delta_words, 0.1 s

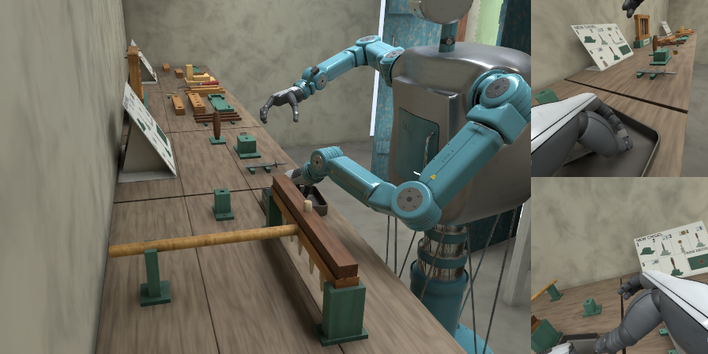R 46 375 1459, -9 56 -83, -99 0 10, 83, tips 15 -2 124, 22 95 126, 4 96 125. L 103 575 1308, 17 87 47, 94 1 -35, 6, tips 15 -32 125, 16 -61 126, 7 -45 63. Base. Camera 594, 0 37 93, 100 0 0

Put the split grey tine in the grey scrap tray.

R right 0t500500500i500500500m500500500 L up 5 near 1 open 6t500507500i499494499m500501501 B500500500
